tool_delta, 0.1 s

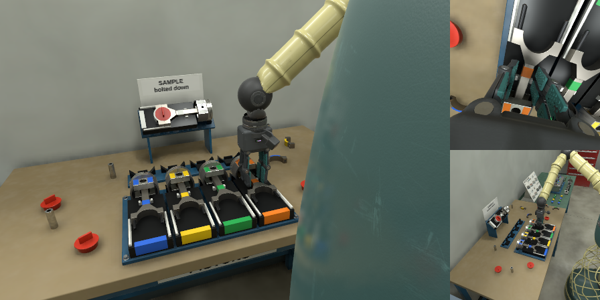R 67 406 717, -1 100 1, -96 0 -29, 36. Base. Camera 473, -1 41 91, 100 4 0

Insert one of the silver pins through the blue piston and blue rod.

R497504480500500500500 B500500500
